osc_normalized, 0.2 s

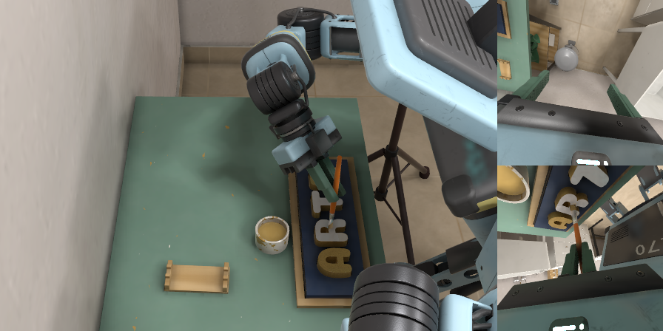R 344 -4 133, -51 51 -70, -72 -70 1, 9. L 395 477 330, 0 0 -100, 0 100 0, 110. Base. Camera 525 749 1016, -3 -68 -73, -100 2 2

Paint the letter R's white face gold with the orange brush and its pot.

[-0.027, -0.034, 0.000, 0.006, -0.004, 0.001, 1.00, 0.000, 0.000, 0.000, 0.000, 0.000, 0.000, -1.00, 0.000, 0.000, 0.000]
